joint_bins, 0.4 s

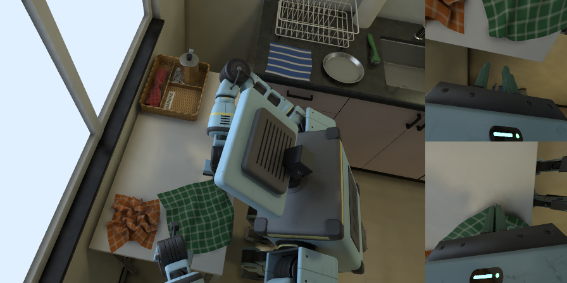R joints 146 25 -109 129 -79 71 6, 362 -75 31, 1 0 -100, -100 -5 -1, 2. L joints 143 60 -97 120 104 -94 -31, 440 274 108, 0 -1 -100, -100 1 0, 27. Torso joints 310. Base. Camera 368 420 1183, 3 -50 -87, -98 -19 7

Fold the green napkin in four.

129 139 126 134 127 130 132 8 128 128 128 128 128 128 128 64 128 128 128 128
